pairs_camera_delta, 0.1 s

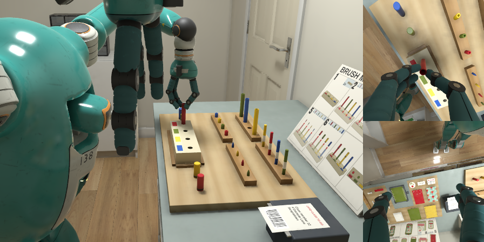R -45 -14 356, -1 93 38, 4 -38 93, 126, tips 0 -75 146, 12 74 147, -12 74 147. L 6 -56 1099, -1 93 37, 91 16 -38, 10, tips 0 12 146, 12 -13 147, -12 -18 146. Base. Camera 493, 1 -93 -37

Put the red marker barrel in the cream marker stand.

L: position x=+0 y=-1 z=+0 grip=-3 thumb thumb_x=+0 thumb_y=-1 thumb_z=+0 index index_x=+0 index_y=+1 index_z=+0 middle middle_x=+0 middle_y=+0 middle_z=+0 | base forward=+0 left=+0 turn_left=+0.0
